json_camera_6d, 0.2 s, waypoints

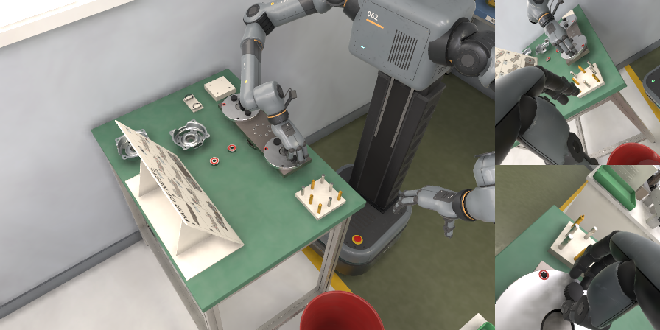R 148 -28 1362, 4 64 77, 57 62 -54, 27, tips 18 27 123, 26 74 125, 6 68 123, -13 41 59. L 428 124 1016, 3 62 78, 68 56 -47, 96, tips 17 13 122, 29 -106 123, 6 -107 125, -18 -107 121. Base. Camera 1124, -3 -62 -78
{"right": {"position": [0.148, -0.028, 1.362], "rotation": [0.820, -0.463, 0.338, 0.571, 0.615, -0.543], "gripper": 0.027, "thumb": [0.018, 0.027, 0.123], "index": [0.026, 0.074, 0.125], "middle": [0.006, 0.068, 0.123], "ring": [-0.013, 0.041, 0.059]}, "left": {"position": [0.428, 0.124, 1.016], "rotation": [0.735, -0.542, 0.408, 0.678, 0.564, -0.472], "gripper": 0.096, "thumb": [0.017, 0.013, 0.122], "index": [0.029, -0.106, 0.123], "middle": [0.006, -0.107, 0.125], "ring": [-0.018, -0.107, 0.121]}, "base": [0.000, 0.000, 0.000]}

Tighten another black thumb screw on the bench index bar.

{"right": {"position": [0.157, -0.025, 1.340], "rotation": [0.794, -0.490, 0.361, 0.606, 0.582, -0.543], "gripper": 0.000, "thumb": [0.020, 0.050, 0.116], "index": [0.025, 0.062, 0.123], "middle": [0.006, 0.060, 0.120], "ring": [-0.013, 0.042, 0.057]}, "left": {"position": [0.427, 0.125, 1.015], "rotation": [0.735, -0.542, 0.407, 0.678, 0.564, -0.471], "gripper": 0.096, "thumb": [0.017, 0.013, 0.122], "index": [0.029, -0.106, 0.123], "middle": [0.006, -0.107, 0.125], "ring": [-0.018, -0.107, 0.121]}, "base": [0.000, 0.000, 0.000]}
